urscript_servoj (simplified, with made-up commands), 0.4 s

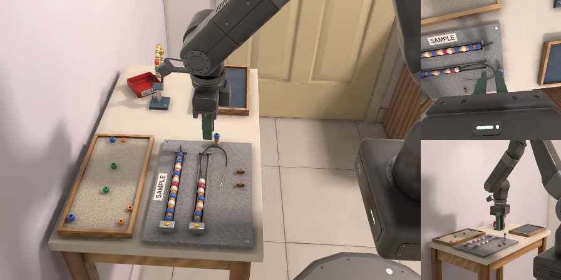R joints 6 41 97 0 42 -3, 498 -112 64, 0 0 -100, -5 -100 0, 18. Torso joints 484. Base. Camera 443 575 637, 6 -75 -66, -100 -7 0
servoj([0.1054, 0.7199, 1.6974, -0.0010, 0.7250, -0.0497])
rq_move(212)
set_torso([0.484])
set_base([0.000, 0.000, 0.0000])

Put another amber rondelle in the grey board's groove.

servoj([-0.0545, 0.7898, 1.5662, -0.0029, 0.7832, 0.0788])
